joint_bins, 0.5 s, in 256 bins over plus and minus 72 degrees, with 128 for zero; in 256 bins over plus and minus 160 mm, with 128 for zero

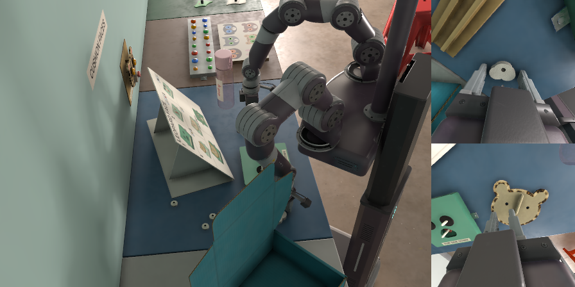R joints -26 37 38 82 0 23 -9, 418 -15 89, 0 0 -100, 57 -82 0, 26. L joints 70 33 64 113 0 -29 -82, 109 320 18, 0 0 -100, -22 -98 0, 71. Torso joints 877. Base. Camera -261 1121 1229, 44 -57 -70, -83 -56 -6

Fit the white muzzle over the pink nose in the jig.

128 128 128 128 128 128 128 70 128 128 128 128 128 129 128 143 128 128 128 128
